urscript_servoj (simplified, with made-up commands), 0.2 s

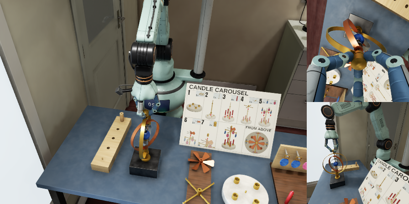R joints -2 19 92 0 67 -170, 500 16 1138, -2 1 -100, -99 16 2, 21, tips 0 -17 145, 17 11 145, -16 10 146. Torso joints 320. Base. Camera 1247 172 1769, -79 -13 -60, -17 98 1
servoj([-0.0280, 0.3282, 1.5982, 0.0060, 1.1613, -2.9597])
rq_move(217)
set_thumb([0.000, -0.017, 0.145])
set_index([0.017, 0.011, 0.145])
set_middle([-0.016, 0.010, 0.146])
set_torso([0.320])
set_base([0.000, 0.000, 0.0000])

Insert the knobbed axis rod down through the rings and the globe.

servoj([-0.0271, 0.3332, 1.6014, 0.0052, 1.1517, -2.9603])
rq_move(212)
set_thumb([-0.001, 0.012, 0.127])
set_index([-0.021, -0.012, 0.114])
set_middle([0.022, -0.012, 0.111])
